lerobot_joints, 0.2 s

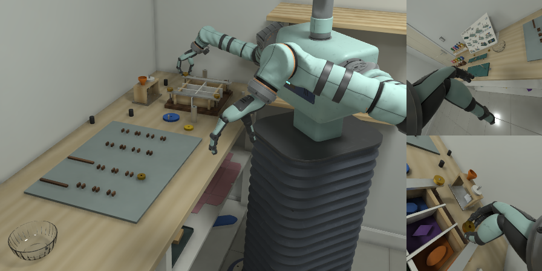R joints -29 50 60 77 96 -81 -7, 148 -754 110, 0 1 -100, 90 -44 0, 17, tips 11 24 104, 22 54 105, 5 52 105. L joints 72 88 -44 113 108 -93 73, 484 315 361, 0 0 -100, -100 0 0, 81, tips 13 10 103, 18 -89 104, 3 -90 105. Torso joints 293. Base. Camera 898 1032 828, -38 -79 -48, -91 42 2
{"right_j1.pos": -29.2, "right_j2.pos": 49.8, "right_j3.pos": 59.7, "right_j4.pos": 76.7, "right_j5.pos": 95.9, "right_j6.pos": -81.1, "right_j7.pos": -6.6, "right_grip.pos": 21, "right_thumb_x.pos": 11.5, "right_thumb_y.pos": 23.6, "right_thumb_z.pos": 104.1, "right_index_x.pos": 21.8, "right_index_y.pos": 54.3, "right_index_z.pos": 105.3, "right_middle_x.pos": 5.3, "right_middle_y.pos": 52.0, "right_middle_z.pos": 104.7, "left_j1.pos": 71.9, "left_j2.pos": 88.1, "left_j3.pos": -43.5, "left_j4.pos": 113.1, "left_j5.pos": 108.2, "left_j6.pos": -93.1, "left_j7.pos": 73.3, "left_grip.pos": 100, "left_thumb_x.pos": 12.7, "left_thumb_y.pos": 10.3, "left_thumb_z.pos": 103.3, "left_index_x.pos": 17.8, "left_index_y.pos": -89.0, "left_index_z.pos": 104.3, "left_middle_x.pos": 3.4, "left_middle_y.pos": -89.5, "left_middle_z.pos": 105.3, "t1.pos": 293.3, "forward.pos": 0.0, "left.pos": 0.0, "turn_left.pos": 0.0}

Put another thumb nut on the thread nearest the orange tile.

{"right_j1.pos": -27.5, "right_j2.pos": 52.1, "right_j3.pos": 59.8, "right_j4.pos": 70.5, "right_j5.pos": 92.0, "right_j6.pos": -78.3, "right_j7.pos": -5.5, "right_grip.pos": 3, "right_thumb_x.pos": 16.7, "right_thumb_y.pos": 48.8, "right_thumb_z.pos": 94.0, "right_index_x.pos": 17.9, "right_index_y.pos": 37.4, "right_index_z.pos": 98.5, "right_middle_x.pos": 4.6, "right_middle_y.pos": 43.6, "right_middle_z.pos": 101.3, "left_j1.pos": 71.9, "left_j2.pos": 88.1, "left_j3.pos": -43.5, "left_j4.pos": 113.1, "left_j5.pos": 108.2, "left_j6.pos": -93.0, "left_j7.pos": 73.3, "left_grip.pos": 100, "left_thumb_x.pos": 12.7, "left_thumb_y.pos": 10.3, "left_thumb_z.pos": 103.3, "left_index_x.pos": 17.8, "left_index_y.pos": -89.0, "left_index_z.pos": 104.3, "left_middle_x.pos": 3.4, "left_middle_y.pos": -89.5, "left_middle_z.pos": 105.3, "t1.pos": 293.3, "forward.pos": 0.1, "left.pos": 0.1, "turn_left.pos": 0.0}
